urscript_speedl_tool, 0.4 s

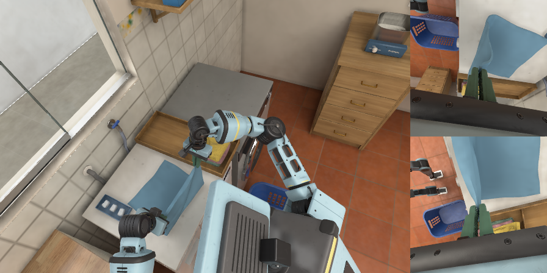R -126 936 514, -15 97 -19, -88 -4 48, 5. L -253 935 287, 16 91 39, -88 -5 48, 4. Base. Camera 2023, -8 82 57, 100 10 0

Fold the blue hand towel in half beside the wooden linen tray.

speedl(in_tool([-0.024, 0.025, 0.083, -0.03, -0.22, 0.10]), a=5) # right
rq_move(239) # right
speedl(in_tool([0.027, 0.053, 0.083, 0.03, 0.23, 0.11]), a=5) # left
rq_move(242) # left
set_base([0.000, 0.000, 0.000])
